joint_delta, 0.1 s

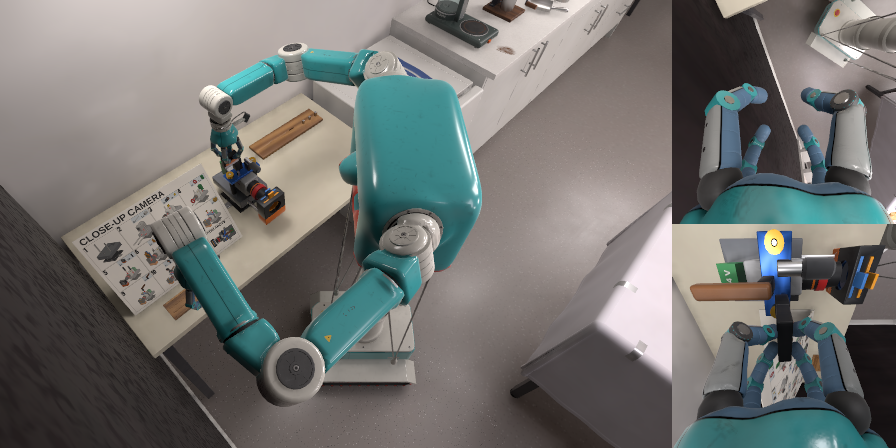R joints 59 47 -55 89 74 -93 -40, 499 -244 1078, 0 0 -100, 0 100 0, 18, tips 0 -14 121, 17 0 122, 0 17 122, -16 0 122. L joints 75 68 -52 104 -82 104 -54, 442 300 1261, 0 0 -100, -29 -96 0, 53, tips 0 33 123, 33 0 123, 0 -33 123, -33 0 123. Torso joints 640. Base. Camera 213 676 2064, -4 -56 -83, -100 1 4

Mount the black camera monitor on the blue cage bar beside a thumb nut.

R495499499500496505499485t500534471i455501447m500455446r544501449 L500500500500500500500499t500500500i500500500m500500500r500500500 B500500500
